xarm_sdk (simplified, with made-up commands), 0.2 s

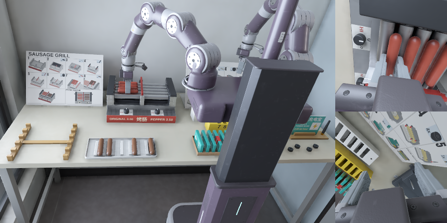R 494 -185 1101, 1 0 -100, 87 -50 1, 94. L 433 468 965, 1 0 -100, 100 1 1, 21. Base. Camera -786 457 1610, 83 -16 -53, -12 -99 10
right.set_servo_cartesian([494.1, -185.0, 1100.8, 179.7, 0.0, 60.0])
right.set_gripper_position(850)
left.set_servo_cartesian([432.9, 467.9, 964.7, 179.7, 0.0, 90.4])
left.set_gripper_position(192)
base.move(0.0, 0.0, 0.0)

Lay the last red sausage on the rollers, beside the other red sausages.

right.set_servo_cartesian([493.8, -185.0, 1100.9, 179.7, -0.1, 60.0])
left.set_servo_cartesian([432.7, 468.2, 962.4, 179.3, -0.1, 90.4])
left.set_gripper_position(165)
